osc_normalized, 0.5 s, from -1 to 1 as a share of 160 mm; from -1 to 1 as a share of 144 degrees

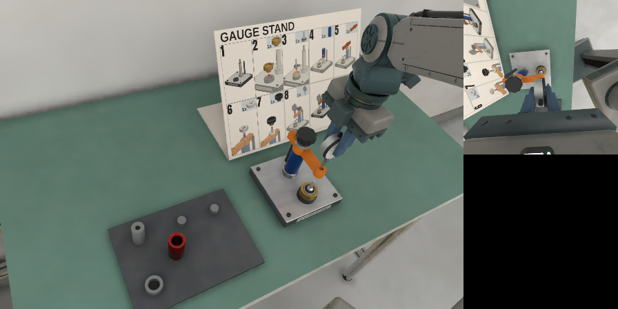R 323 -285 1067, 1 -1 -100, -90 44 -1, 20. Base. Camera 280 222 1537, 28 -58 -77, -80 -58 15

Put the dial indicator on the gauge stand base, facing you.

[-0.001, -0.006, -0.070, 0.000, 0.000, 0.000, 1.00, 0.000, 0.000, 0.000]
